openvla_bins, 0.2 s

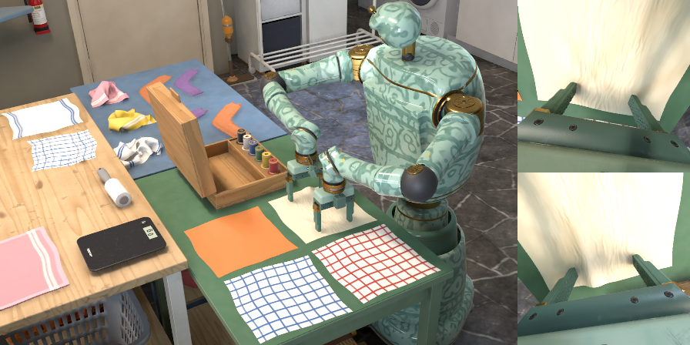R 151 66 2080, 4 86 51, -92 23 -33, 100. L 224 148 1941, 6 85 52, 91 -26 31, 95. Base. Camera 1966, -5 -85 -52

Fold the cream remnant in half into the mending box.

128 128 128 128 128 128 219 128 128 128 128 128 128 208 128 128 128
